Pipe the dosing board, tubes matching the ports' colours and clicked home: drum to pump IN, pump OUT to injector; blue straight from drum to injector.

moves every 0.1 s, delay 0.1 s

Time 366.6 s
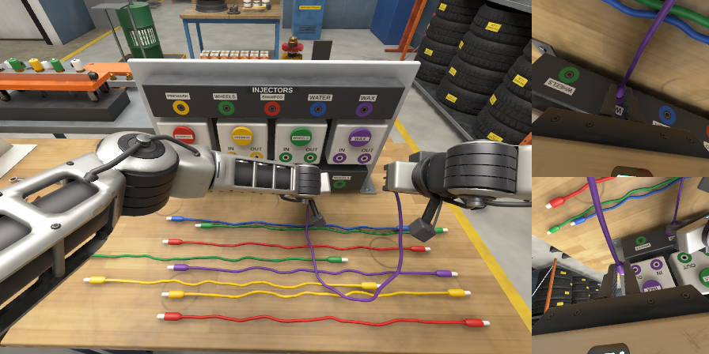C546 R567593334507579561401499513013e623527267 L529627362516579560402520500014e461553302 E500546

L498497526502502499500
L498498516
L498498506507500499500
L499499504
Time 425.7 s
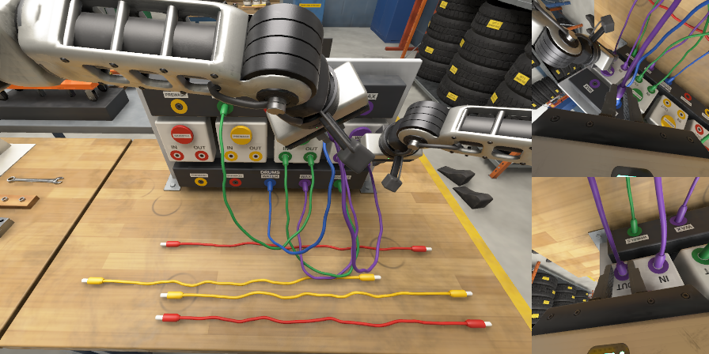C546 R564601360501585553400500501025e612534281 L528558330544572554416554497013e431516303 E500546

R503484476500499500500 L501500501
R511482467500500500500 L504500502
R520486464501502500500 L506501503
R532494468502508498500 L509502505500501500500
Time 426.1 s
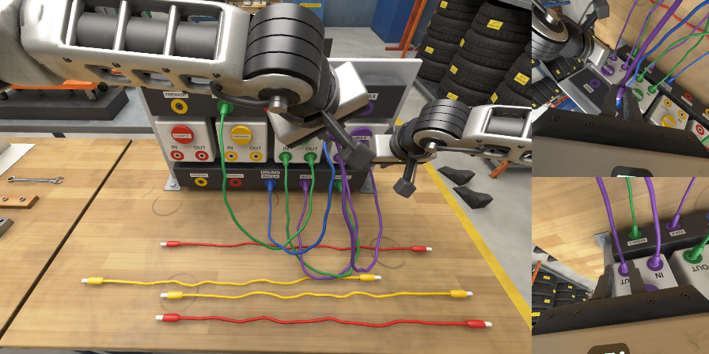C546 R567595349501585553400500501025e620532271 L529558330544572554416554497013e433516303 E500546

R542501475503515496500e516498470 L512503507501502500500e509500502
R547506483501518495500 L516505510501502499500e513500502
R548507491498518496500 L520506513e517505503
R543509502492515498500 L527509518500501499500e525508503
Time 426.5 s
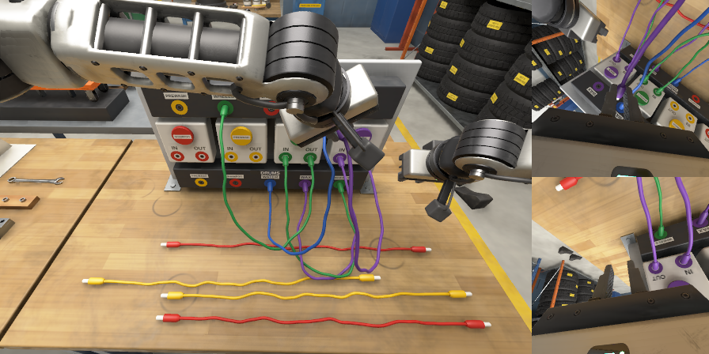C546 R584596340517583554403505522025e625532260 L534560334546571553416555499013e438517305 E500546

R536509512489512501500 L534510523e533511503
R527509518494509502500 L536512527501501499500e536511501
R521508518500508502500 L532511529501501499500e533511499
R516506515502506503500 L522508529e525510498
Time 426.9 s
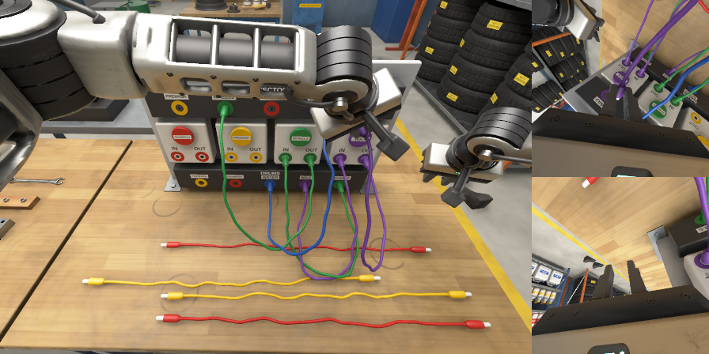C546 R599600345524588542408507538025e623533264 L548565344547571553417555500013e453522305 E500546

R513502515501503505500 L513504527e517509498
R508501511500501504500 L505501520
R505501506499501503500 L502500511
hold
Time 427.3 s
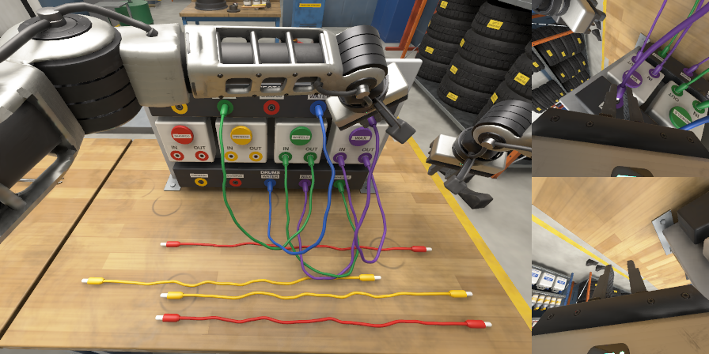C546 R603601350521589541409502542025e622533265 L553566354547570553417556501013e458524304 E500546

hold
hold
hold
hold
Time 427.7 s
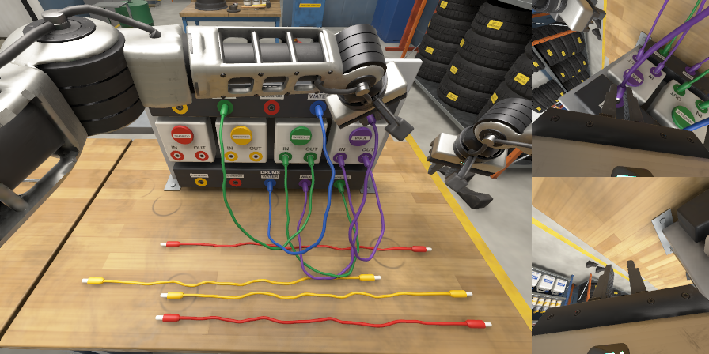C546 R604601350520589541409501542025e622533265 L553567354547570553417556501013e458524304 E500546

hold
L500500503499501500500
L499500507
L500500508
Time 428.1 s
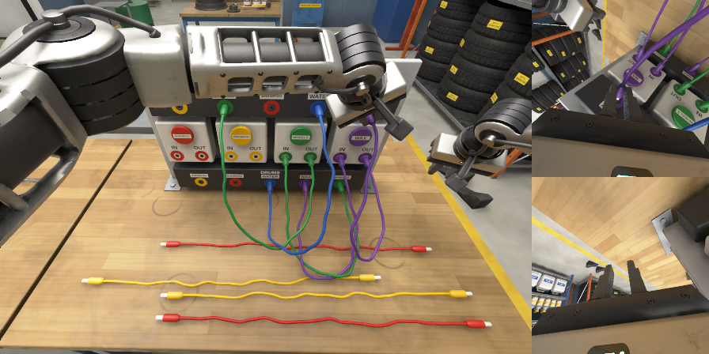C546 R604601350520589541409501542025e622533265 L553567355548571552417556501013e458524304 E500546

L500500507
L501499508
L500499511
L499499509
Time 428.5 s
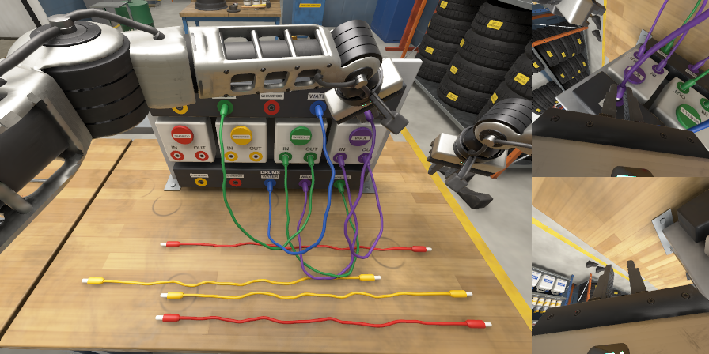C546 R604601350520589541409501542025e622533265 L553567358548571551417555501013e460525304 E500546

hold
hold
L499500509505499499500
L499501510506499499500
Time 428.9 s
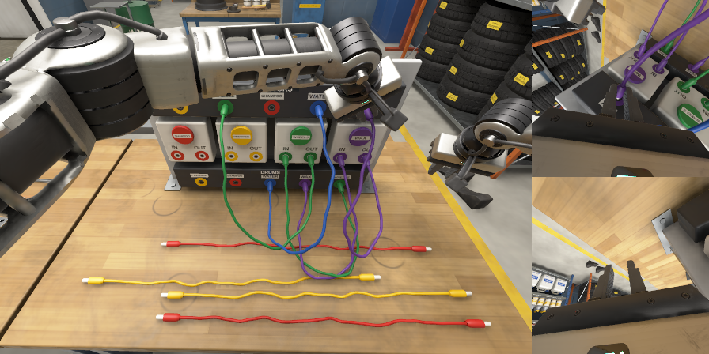C546 R604601350520589541409501543025e623533265 L553567359548571551417555501013e460525305 E500546

L500499511501498500500
L500498510495497500500
L499498513498499500500
L499499518504501499500
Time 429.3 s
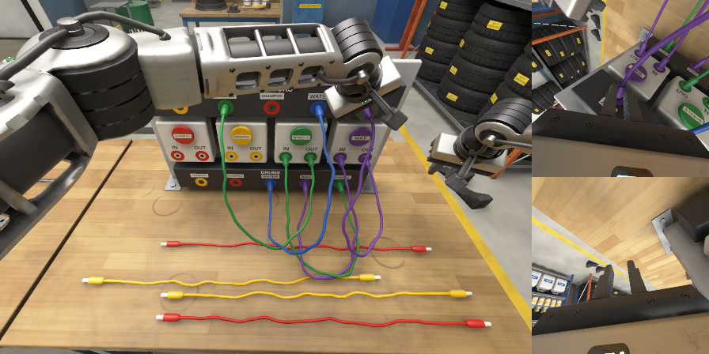C546 R604601350520589541409501543025e623533266 L554567360547573550417555498013e461525304 E500546

L498499521508502499500
L498499523508501499500
L499499525505497499500
L500498525503494499500
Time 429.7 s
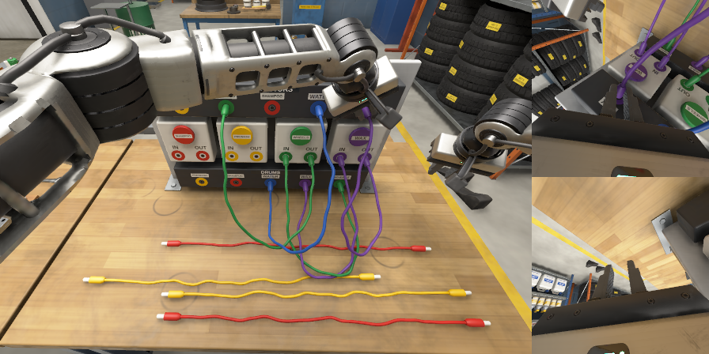C546 R604601351520589541409501542025e623533266 L554567362549571551417555504013e462526305 E500546

L499497522501497499500
L498497521501500498500
L498498510
L499499500504497498500
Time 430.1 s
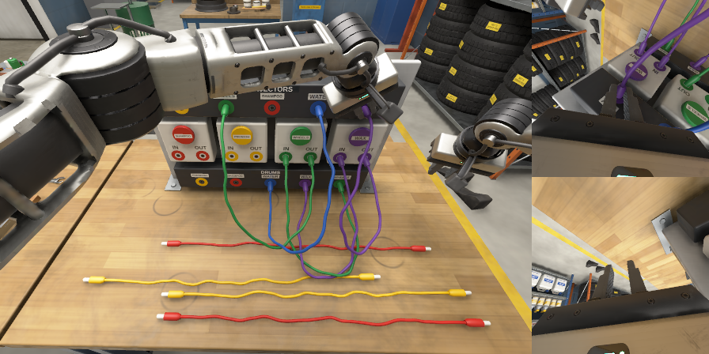C546 R604601351520589541409501543025e623533266 L554567362549573548416555501013e462526305 E500546

R500501502 L499499497
hold
L499499498
hold
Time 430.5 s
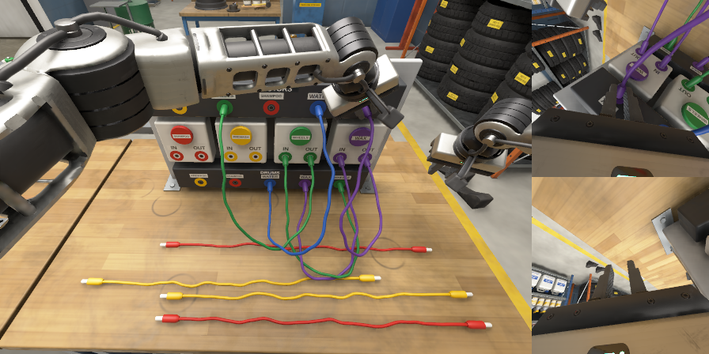C546 R604601350520589541409501543025e622533265 L553567361549571551417556501013e460526304 E500546

hold
L499499498501500500512
hold
hold
L499500500500499501500
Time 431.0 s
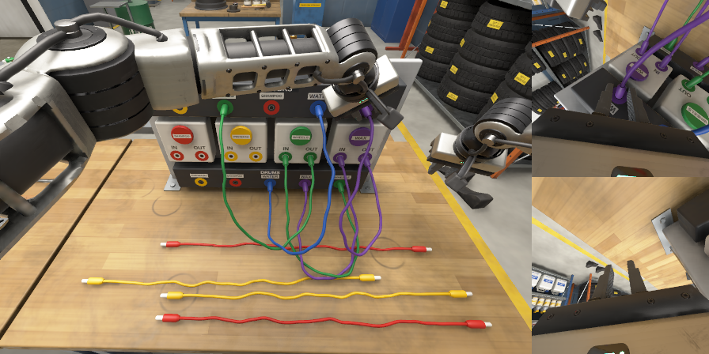C546 R604601350520589541409501542025e622533265 L553566360549570552417556502025e460526304 E500546

R500501499500501500500 L499499499
R501503492501505500500 L494492488500500500500
R501506484501509500500 L487485477499501500500
R497507480501511499500 L479481470499500501500
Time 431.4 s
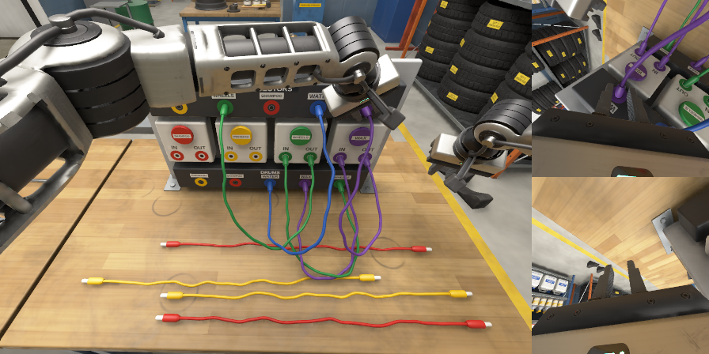C546 R604602348522589540412501547025e623533263 L551564357548570552417556502025e455522305 E500546

R494507481501511499500 L473483467500498503500
R493506484501511499500 L463488468500494506500
R493505487501510499500 L456493469500491510500
R492504490501509499500 L451497471500489512500
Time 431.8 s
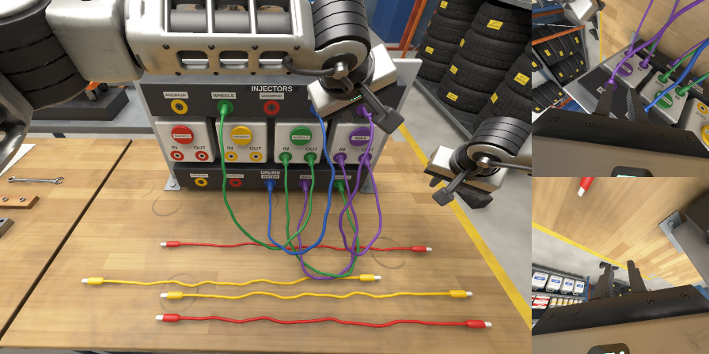C546 R602605341530588538420501561025e623534263 L538558344541573554414551497025e443514304 E500546

R494503491502508499500 L448501473500487513500
R495502492501507499500 L447508476499486512500
R496503493500506500503 L446513478498485511500
R496504494500505500500 L445518481498484510500
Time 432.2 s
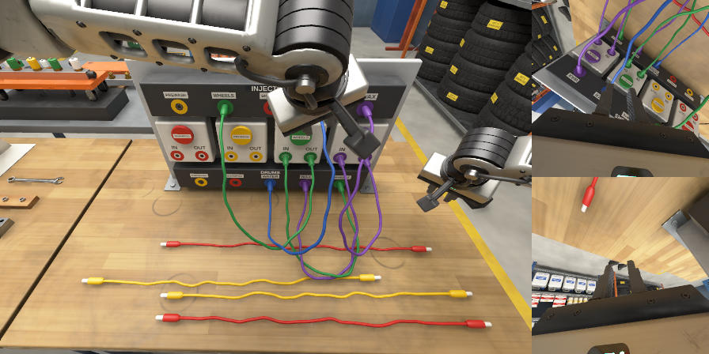C546 R599606337535587535428501569025e623535264 L517559333518578560409536481025e434507301 E500546

R497504494500504500503 L446521483497483509503
R498503494500503500500 L447524485497482508500
R498503495500503500500 L447525486497482508500
R498504494500503500500 L447527488496483507500
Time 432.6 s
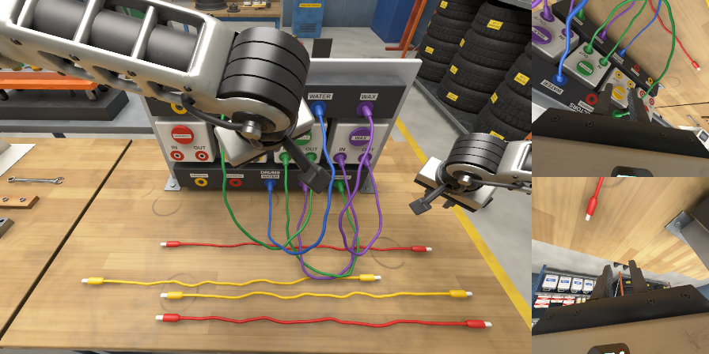C546 R598607334537587534432501573029e622536265 L494568326494581559413524457028e426508300 E500546

R498504494500503500503 L448528489496483506500e480508497
R498505494500504499500 L450530490496482505500
R498506493500504499500 L452531491496482504500
R498507492500504500500 L453533492496482503500
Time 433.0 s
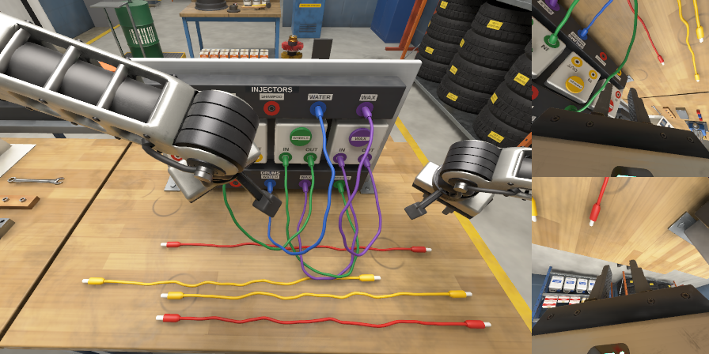C546 R597610332539586532436501577032e622537266 L472581321473583550425514435028e417514299 E500546

R497506491500504500500 L454534494496483503500
R497508489500505500500 L458537496496483502500
R497510488501506500500 L461540498497483501500
R497511487501507499500 L465543501498483501500
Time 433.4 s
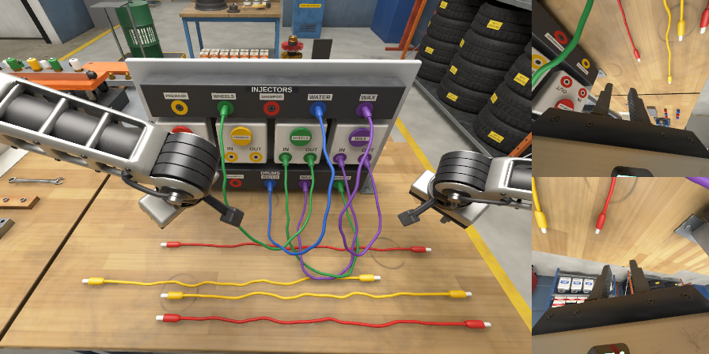C546 R596613327541586529442501581032e622538266 L453596319459584536444508418028e408523296 E500546

R496512485500507499500 L469545503498484500500
R497516485500508499500 L476546505498484500500
R498519485501509499500 L484544506497485500500
R500520488501509499500 L495537506496488500500
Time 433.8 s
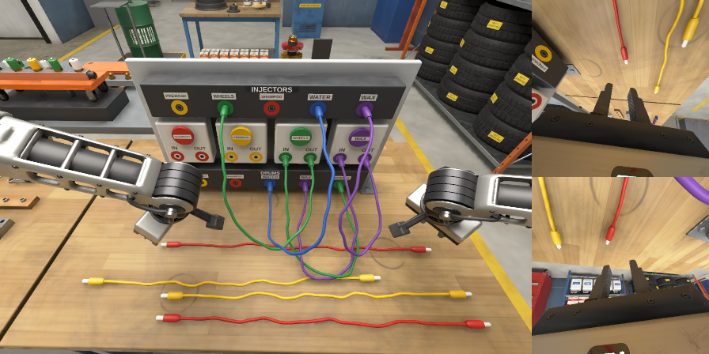C546 R595619321546585525451501587032e621542267 L441616320452585522466505406028e407535295 E500546

R501519490501508499500 L503528505497491501500
R501514494500505500500 L506517503498494501500
R500508497500503500500 L506508502498497500500
L503502501
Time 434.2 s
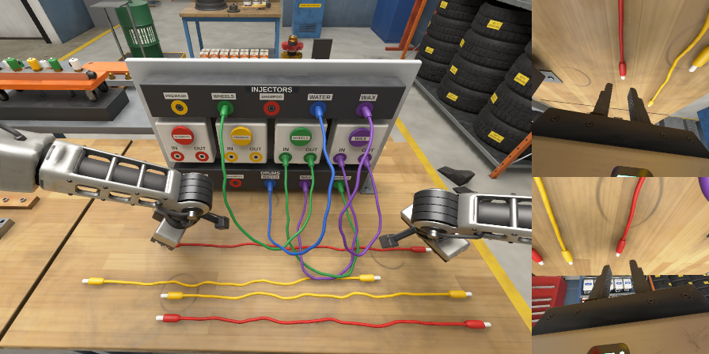C546 R595626318549585521460500592032e619545269 L442626322449585512477500403028e412541298 E500546

L501501500
R500500500
hold
R501502500
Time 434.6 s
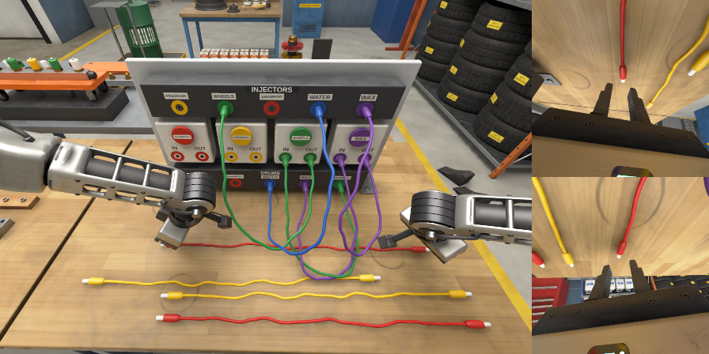C546 R595626317549585521461500592032e619545269 L442627322449585512478500403028e412541298 E500546

R501509503e497500505
R501518506
R500520507
R501520503500500501500
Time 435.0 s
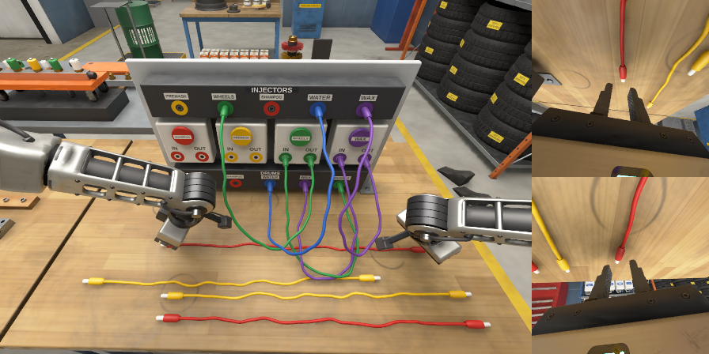C546 R595633319549585521461500592032e617547272 L442627322449585512477500403028e412541298 E500546

R500516501
R500513500
R499508500
R500503500
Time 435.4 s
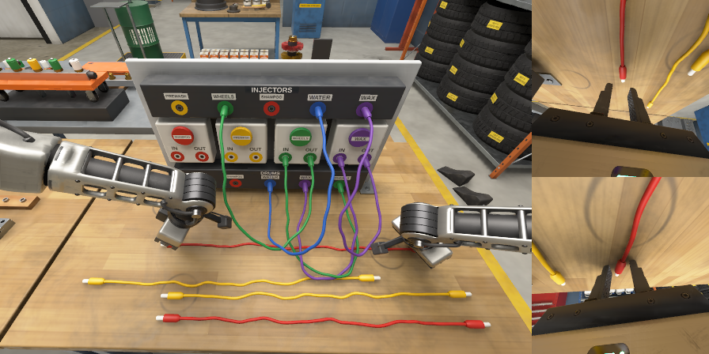C546 R595638320549585521461500592032e615549273 L442627322449585512477500403028e412541298 E500546

hold
R500502500500500500467
hold
hold
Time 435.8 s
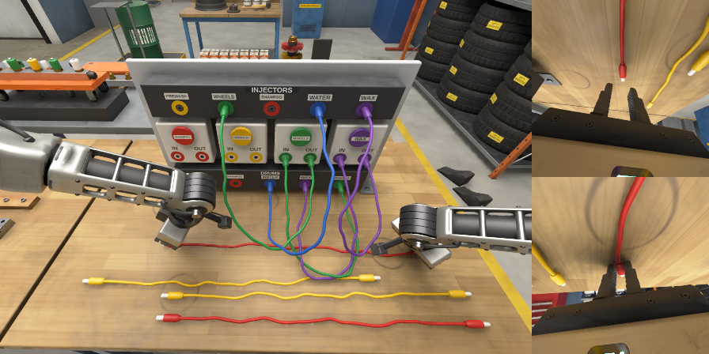C546 R595638320549585521461500592013e615549273 L442627322449585512477500403028e412541298 E500546

hold
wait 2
L503509501500500500503
L505519502500499501500
L504522501
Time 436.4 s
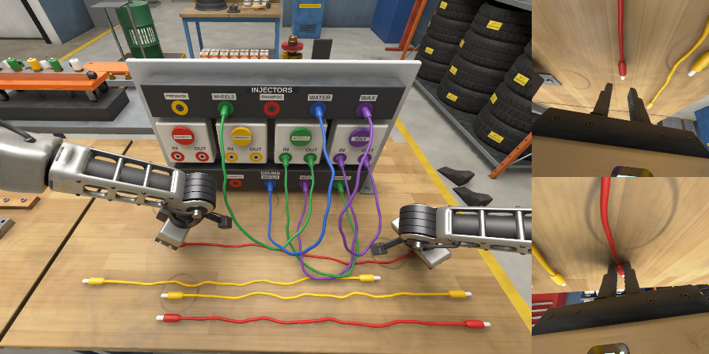C546 R595638320549585521461500592013e615549273 L443629322449585512478500403031e415544298 E500546

L503519501
L501516501
L501513501
L500507500
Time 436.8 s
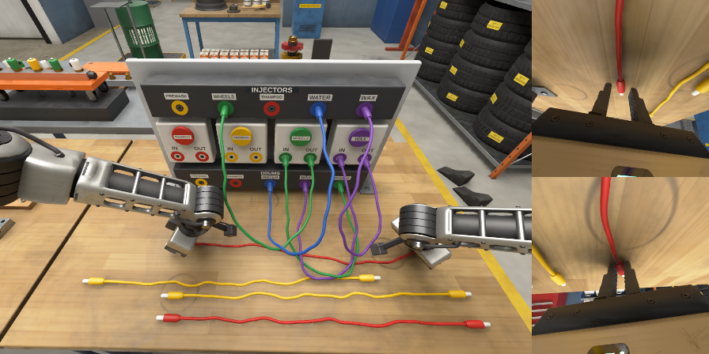C546 R595638320549585521461500592013e615549273 L444637323448585511478500402031e417548299 E500546

L500503500
hold
L500501500500500500469
hold
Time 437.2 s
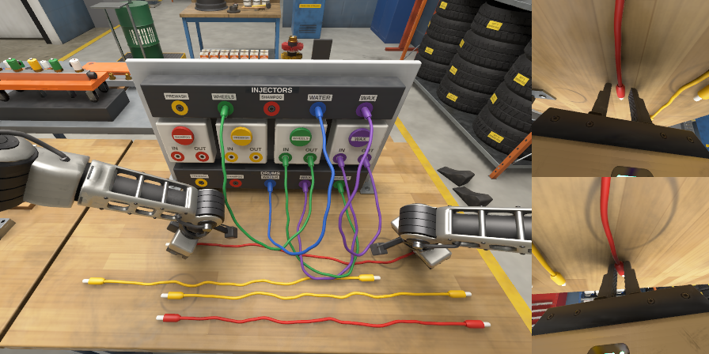C546 R595638320549585521461500592013e615549273 L444638323448585512478500402030e418548299 E500546

hold
hold
hold
hold
R499487500500499501500 L499488499500502499500e495488501
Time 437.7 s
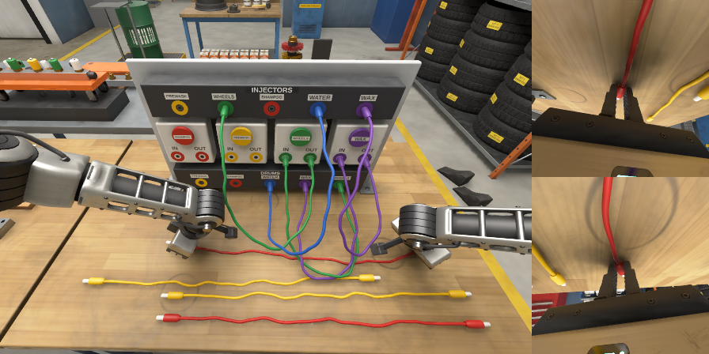C546 R595638320549585521461500592013e615549273 L444638323448585512478500402013e418548299 E500546

R497472500501498501500 L497475496500504498500
R492462496501496501500 L493469489499507497500
R486461490500495501500 L490471482497509496500
R478464482496498501500 L490473477495509498500
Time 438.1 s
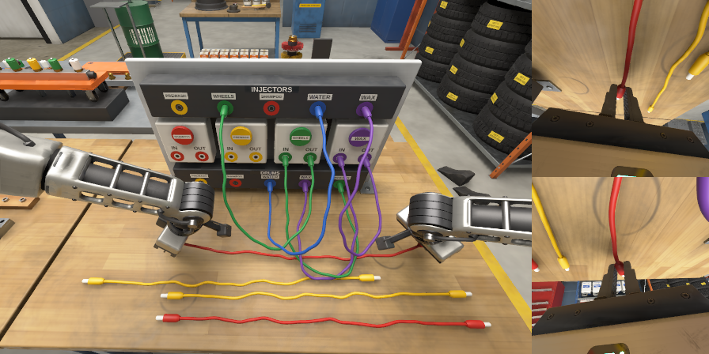C546 R592624318546585524456498590013e619543269 L442626318453587515469500405013e409539296 E500546

R471468474491501501500 L493475473495506500500
R466472468488503501500 L495476471494504501500
R464473466487504500500 L496476472494502502500
R463474466488503500500e485494524 L497476474494502502500
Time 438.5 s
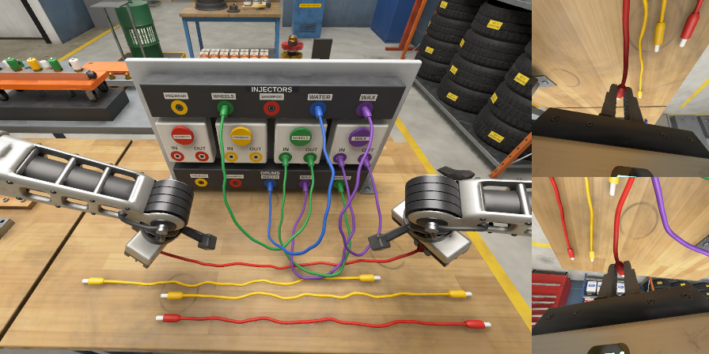C546 R578611305545589510459511590013e617541273 L439616306454588511462492408013e402532292 E500546

R461475469489502501500e481493527 L498477477495504502500
R457475474491500502500e474488532 L498477483496506502500
R453476479494497503500e470480535 L499477489496507502500
R452476485498493504500e463470536 L500478495497509501500
